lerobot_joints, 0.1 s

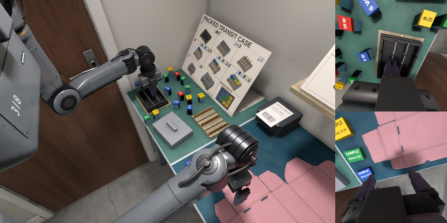R joints -2 -1 -10 103 -5 -102 15, 414 -168 134, 0 0 -100, 0 -100 0, 94. L joints -5 -1 28 92 -27 -87 -85, 367 390 44, 0 0 -100, -99 -11 0, 2. Torso joints 595. Base. Camera 239 -351 739, 15 64 -75, 92 -37 -13
{"right_j1.pos": -1.7, "right_j2.pos": -0.7, "right_j3.pos": -10.1, "right_j4.pos": 103.4, "right_j5.pos": -4.7, "right_j6.pos": -101.9, "right_j7.pos": 14.7, "right_grip.pos": 100, "left_j1.pos": -4.6, "left_j2.pos": -1.0, "left_j3.pos": 28.0, "left_j4.pos": 92.3, "left_j5.pos": -26.8, "left_j6.pos": -87.4, "left_j7.pos": -84.9, "left_grip.pos": 2, "t1.pos": 595.4, "forward.pos": 0.0, "left.pos": 0.0, "turn_left.pos": 0.0}

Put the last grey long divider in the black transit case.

{"right_j1.pos": -1.7, "right_j2.pos": -0.7, "right_j3.pos": -10.1, "right_j4.pos": 103.4, "right_j5.pos": -4.7, "right_j6.pos": -102.0, "right_j7.pos": 14.7, "right_grip.pos": 100, "left_j1.pos": -4.7, "left_j2.pos": -0.6, "left_j3.pos": 27.6, "left_j4.pos": 91.6, "left_j5.pos": -26.6, "left_j6.pos": -86.7, "left_j7.pos": -84.7, "left_grip.pos": 0, "t1.pos": 595.4, "forward.pos": 0.0, "left.pos": -0.2, "turn_left.pos": 0.0}
